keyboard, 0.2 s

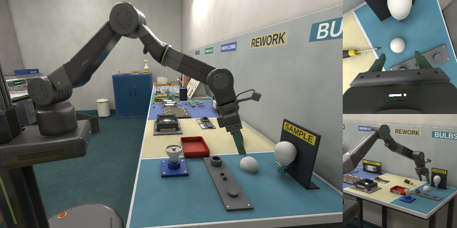R 224 276 545, 34 94 -10, -28 0 -96, 82. Camera 1169, -1 29 96, 100 2 0

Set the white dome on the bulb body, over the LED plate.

> d21 f11 q1
